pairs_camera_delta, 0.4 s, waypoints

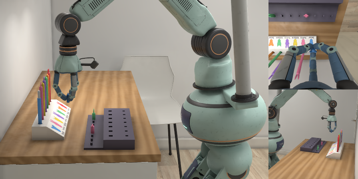R -228 25 1467, -3 97 25, -44 22 -87, 5, tips 0 -10 146, 9 4 146, -11 6 145. Base. Camera 558, 2 -97 -26

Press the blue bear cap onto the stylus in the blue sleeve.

position x=-102 y=-65 z=-14 rotation rx=+0.1 ry=-0.4 rz=+0.1 grip=-5 thumb thumb_x=+0 thumb_y=+10 thumb_z=-5 index index_x=-13 index_y=-6 index_z=-7 middle middle_x=+14 middle_y=-8 middle_z=-9 | base forward=+0 left=+0 turn_left=+0.0
